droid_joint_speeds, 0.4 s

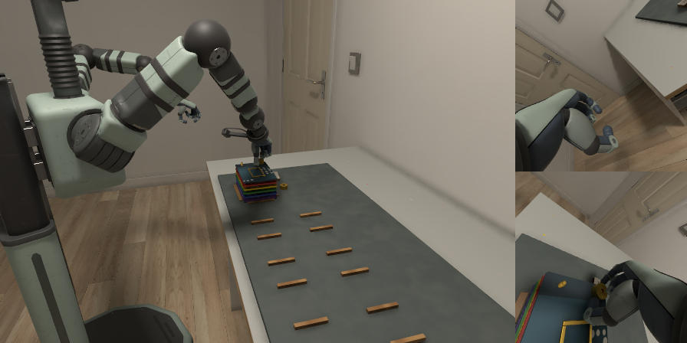R joints 140 25 21 110 9 -3 -43, 530 -147 80, 0 0 -100, 84 55 0, 17, tips 14 18 90, 14 60 92, 5 36 62, -9 34 55. L joints 148 56 37 117 49 0 -44, 501 278 136, 0 0 -100, -99 17 -1, 15, tips 14 -20 91, 14 -59 92, 5 -36 62, -8 -34 55. Torso joints 630. Base. Camera -69 -931 469, 55 74 -39, 79 -61 -2

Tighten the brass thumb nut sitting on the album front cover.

[-0.44, -0.10, -0.11, -0.99, -0.83, -1.76, -1.58, 0.79, 0.000, 0.000, 0.000, 0.000, 0.000, 0.000, 0.000, 0.000, 0.000, 0.000, 0.000, 0.000, 0.00, 0.00, 0.00, 0.00, 0.00, 0.00, 0.00, 0.81, 0.000, 0.000, 0.000, 0.000, 0.000, 0.000, 0.000, 0.000, 0.000, 0.000, 0.000, 0.000, 0.000, 0.000, 0.000, 0.000]
